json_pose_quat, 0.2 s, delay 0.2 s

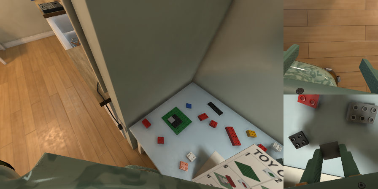R 239 -541 796, -1 -1 -100, -25 -97 1, 31. L -59 315 513, -20 30 -93, 84 55 0, 110. Base. Camera 139 12 1361, 58 10 -81, 16 -99 0
{"right": {"position": [0.239, -0.541, 0.796], "rotation": [0.004, 0.992, -0.123, -0.005], "gripper": 0.031}, "left": {"position": [-0.059, 0.315, 0.513], "rotation": [0.163, -0.467, -0.864, -0.088], "gripper": 0.110}, "base": [0.000, 0.000, 0.000]}

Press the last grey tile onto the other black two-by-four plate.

{"right": {"position": [0.303, -0.446, 0.795], "rotation": [0.002, 1.000, -0.004, -0.003], "gripper": 0.023}}
